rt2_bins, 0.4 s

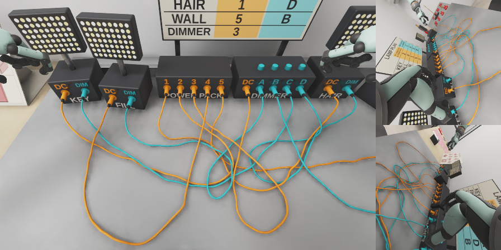R 495 -268 1012, 23 -9 -97, 35 94 0, 32, tips 13 8 92, 13 70 92, 5 37 62. L 495 274 1010, 24 9 -97, -34 94 0, 32, tips 13 -8 92, 13 -70 93, 5 -36 62. Base. Head 0 34. Camera 243 0 1204, 61 0 -79, 0 -100 0

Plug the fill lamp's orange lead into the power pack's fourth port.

1 128 128 128 128 128 128 152 128 128 128 128 128 128 128 128 128 128 128 128 128 128 128 152 128 128 128 128 128 128 128 128 128 128 128 128 128 128
